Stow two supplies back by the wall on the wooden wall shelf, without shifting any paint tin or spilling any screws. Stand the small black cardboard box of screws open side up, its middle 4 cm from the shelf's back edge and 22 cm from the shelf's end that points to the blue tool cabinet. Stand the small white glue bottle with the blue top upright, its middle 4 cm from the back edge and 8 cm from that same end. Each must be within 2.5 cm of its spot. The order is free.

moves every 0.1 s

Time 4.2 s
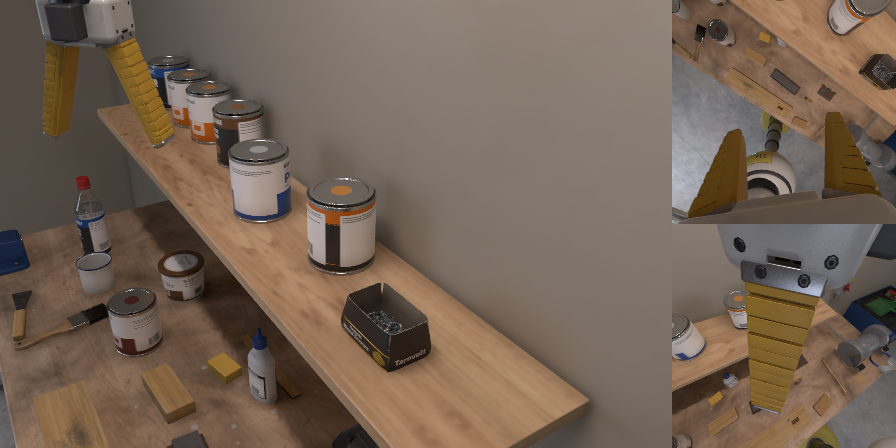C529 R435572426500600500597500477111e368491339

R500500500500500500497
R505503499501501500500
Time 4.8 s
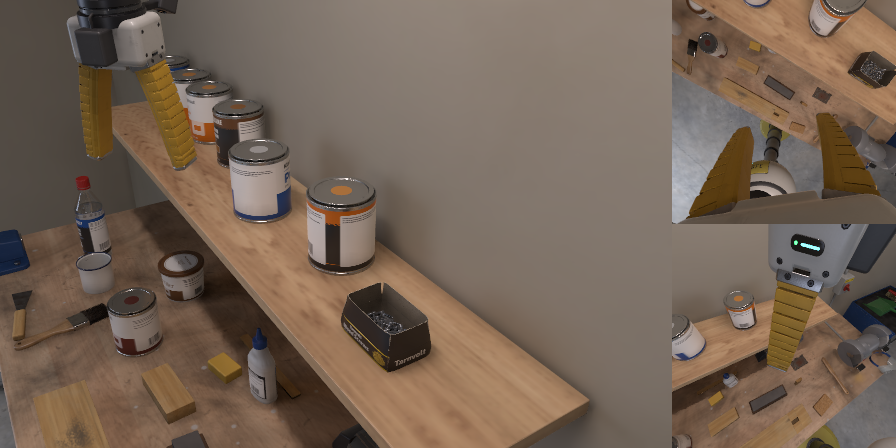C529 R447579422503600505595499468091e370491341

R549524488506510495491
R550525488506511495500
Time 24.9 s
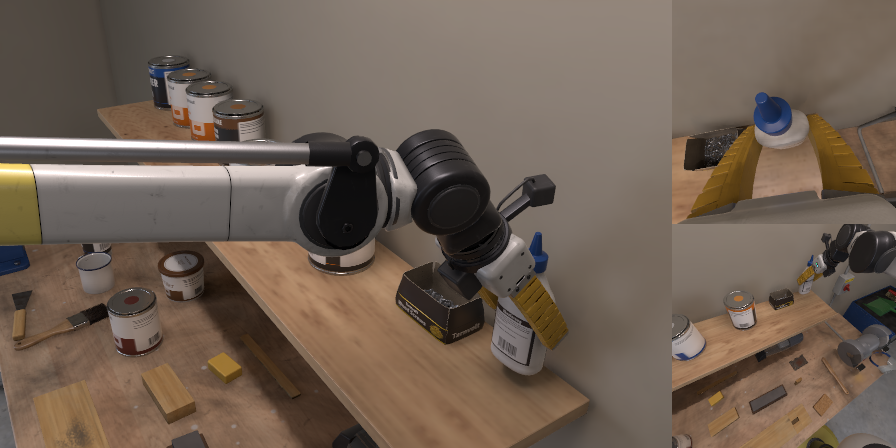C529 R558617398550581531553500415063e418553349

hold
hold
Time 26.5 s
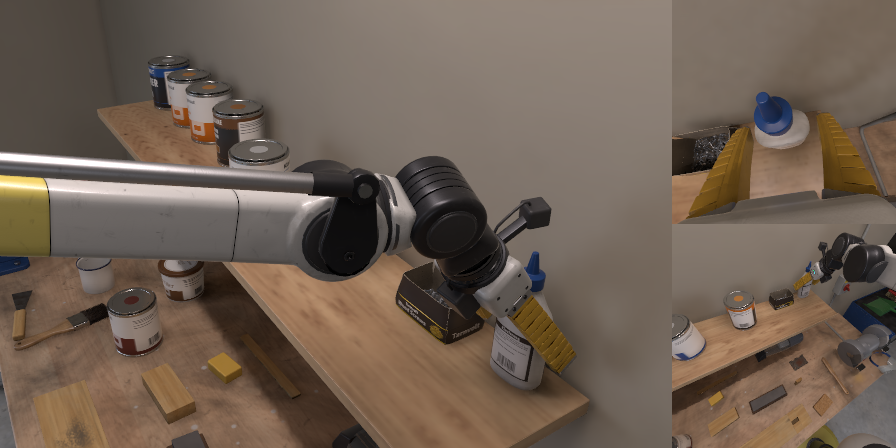C529 R558623398550581531553500415092e419554350

hold
hold
R493497496
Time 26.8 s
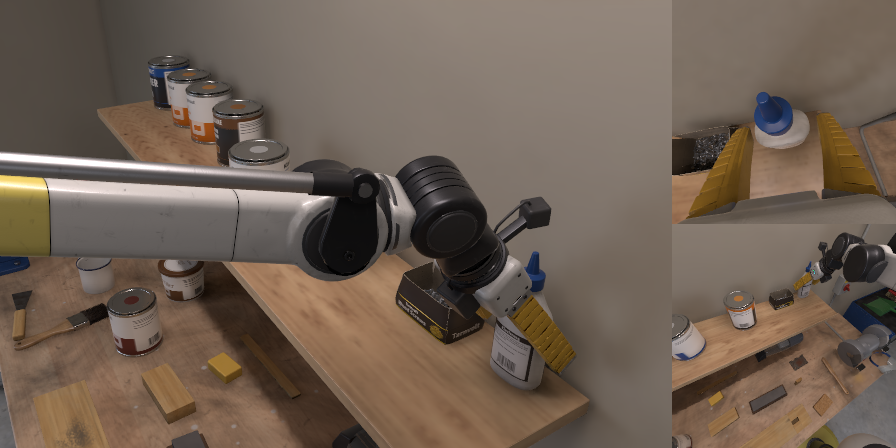C529 R558623398550581531553500415092e419554350

R484493490
R471486482
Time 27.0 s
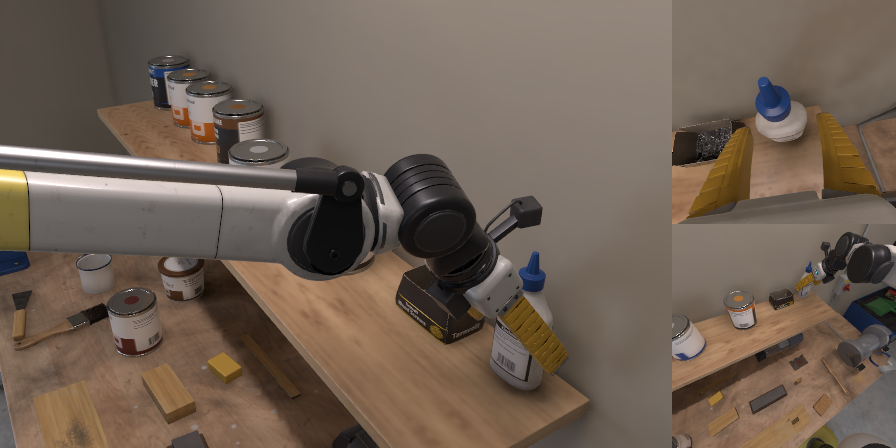C529 R553621395550581531553500415092e416552349

R463482476
R458481473
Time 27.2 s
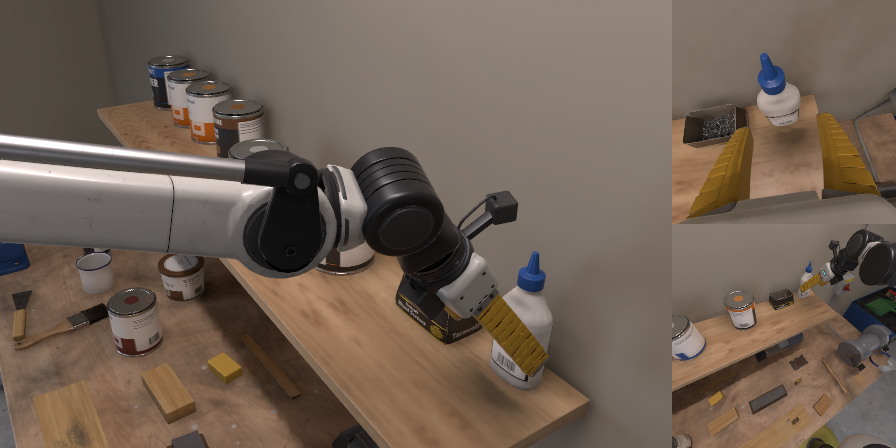C529 R545617390550581531553499415092e409547346

R455481472
R455481473
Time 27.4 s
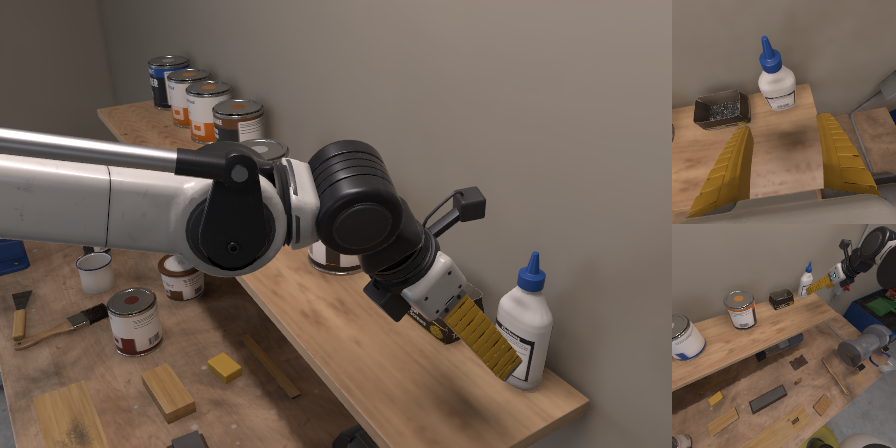C529 R536613384550581531553499415092e399542343

R458482475
R469487481
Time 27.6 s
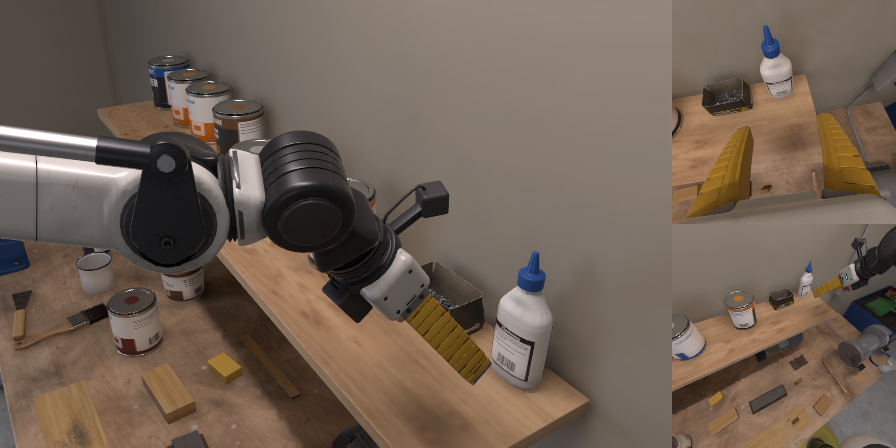C529 R527610379551581531553499415092e389539340

R481492487
R492496494
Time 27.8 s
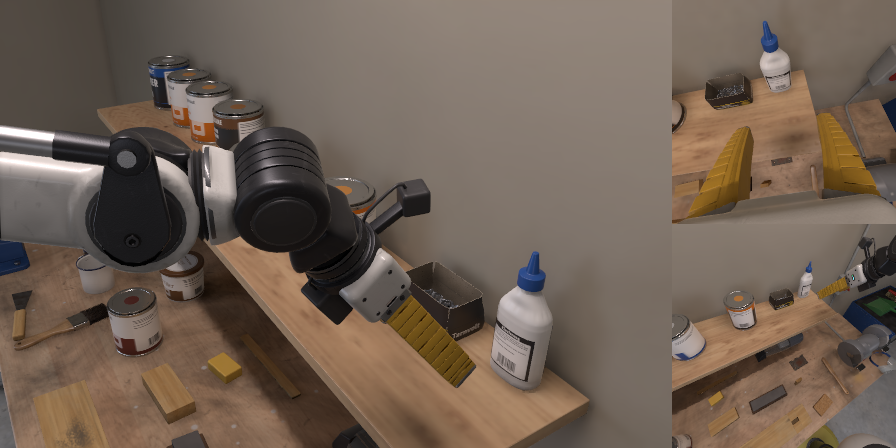C529 R524608377550581531553500415092e384538339

hold
hold
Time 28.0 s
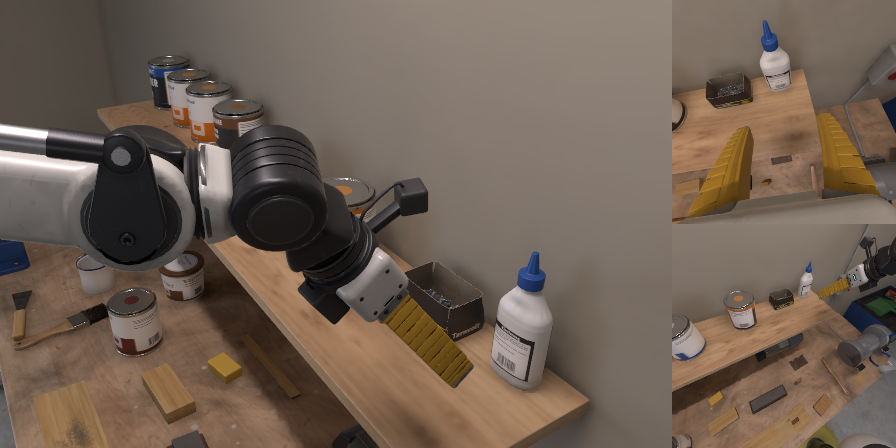C529 R524608377550581531553500415092e383537339

R500500500
hold
hold
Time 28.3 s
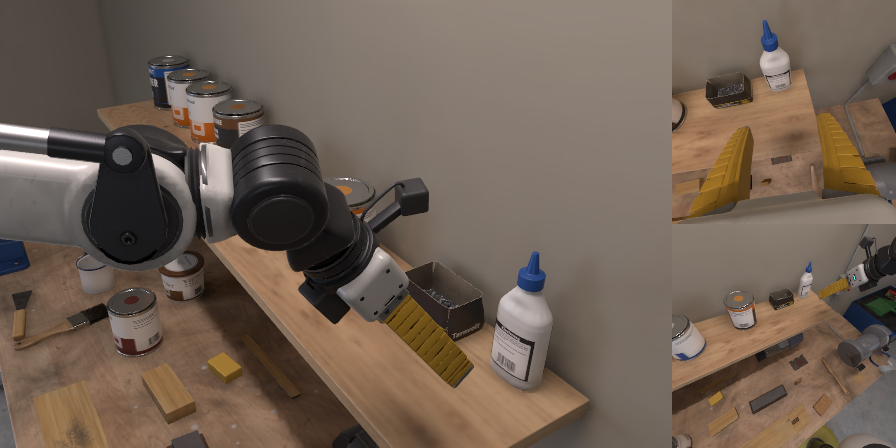C529 R524608377550581531553500415092e383537339

hold
hold
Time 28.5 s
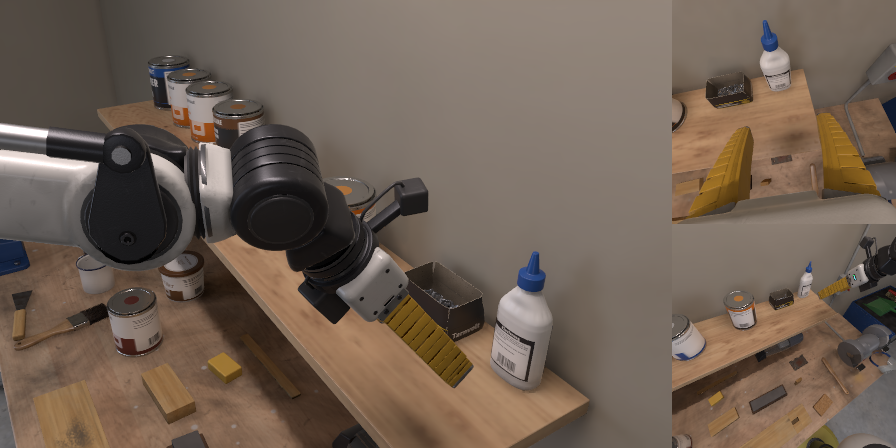C529 R524608377550581531553500415092e383537339

hold
hold
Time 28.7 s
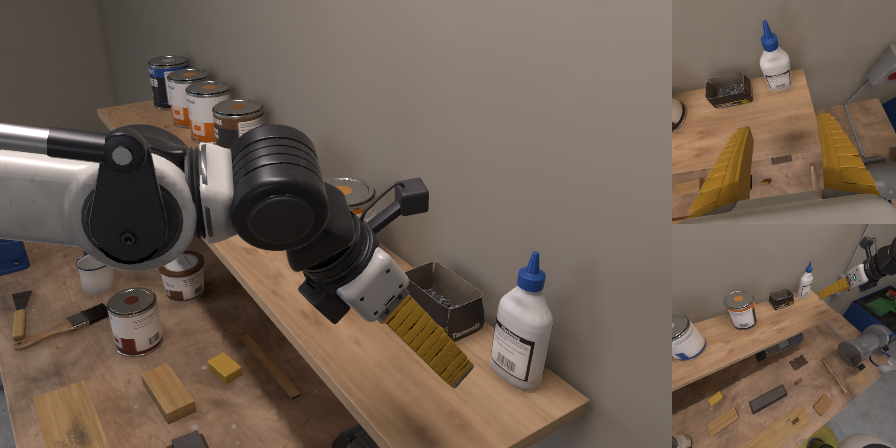C529 R524608377550581531553500415092e383537339

hold
hold
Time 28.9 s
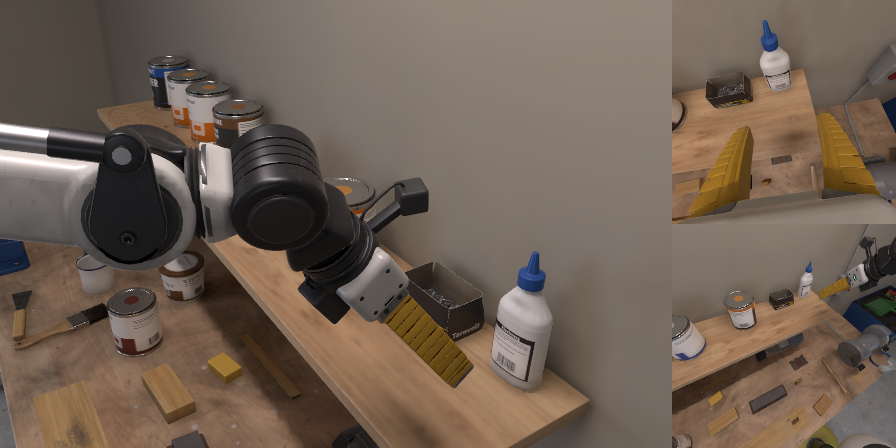C529 R524608377550581531553500415092e383537339

hold
hold
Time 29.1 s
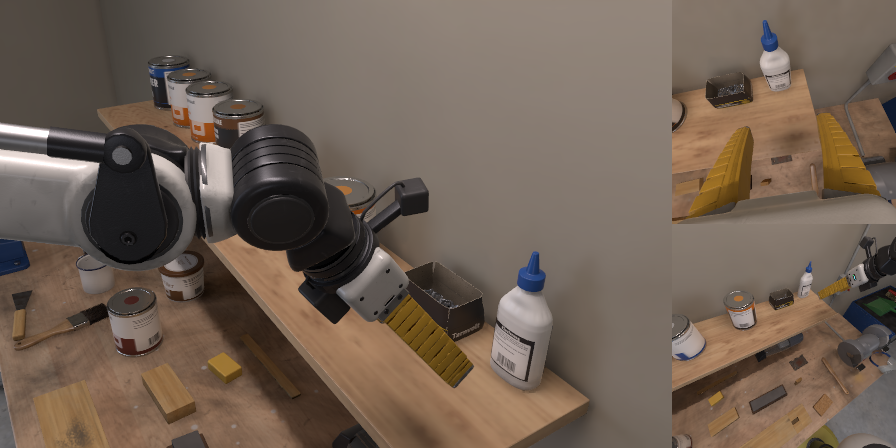C529 R524608377550581531553500415092e383537339

done
